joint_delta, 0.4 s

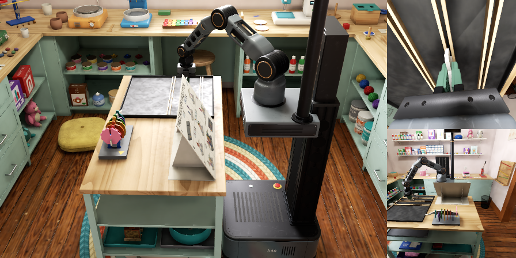R joints 42 55 84 0 41 -132, 448 -351 837, 0 0 -100, -100 1 0, 6. Torso joints 536. Base. Camera 362 1639 1879, 2 -83 -56, -100 -2 -1

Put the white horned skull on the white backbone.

R501485508500507499497
